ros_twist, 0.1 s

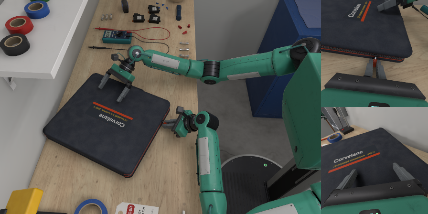R 850 -205 971, 51 68 -53, 80 -60 0, 110. L 592 -87 917, 73 -29 -62, -39 -92 -2, 10. Camera 588 469 1810, 3 -59 -81, -100 -6 0

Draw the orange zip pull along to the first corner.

right_twist: {linear: {x: -0.003, y: -0.004, z: 0.001}, angular: {x: 0.00, y: 0.00, z: 0.00}}
right_gripper: {position: 0.110}
left_twist: {linear: {x: -0.076, y: -0.154, z: -0.010}, angular: {x: 0.00, y: 0.00, z: 0.00}}
left_gripper: {position: 0.000}
